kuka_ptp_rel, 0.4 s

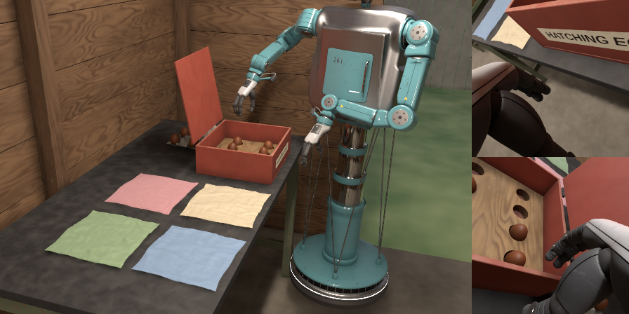R joints -59 47 31 134 36 -44 23, 247 -409 965, 0 1 -100, 100 -3 0, 63, tips 15 8 125, 21 86 126, 5 86 126. L joints 23 9 -82 103 -9 -92 81, 270 -30 863, -10 0 -99, -99 0 10, 96, tips 15 12 123, 21 -106 124, 4 -106 125. Torso joints 445. Base. Camera 1791 937 1618, -68 -62 -39, -68 74 1

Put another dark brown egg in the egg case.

R: PTP_REL {A1 -6.92, A2 -4.44, A3 12.94, A4 -11.09, A5 32.78, A6 5.38, A7 -38.38}
R: GRIP(63.6)
L: PTP_REL {A1 0.04, A2 0.00, A3 0.03, A4 0.17, A5 0.02, A6 -0.17, A7 -0.05}
SET_torso({t1 -0.9})
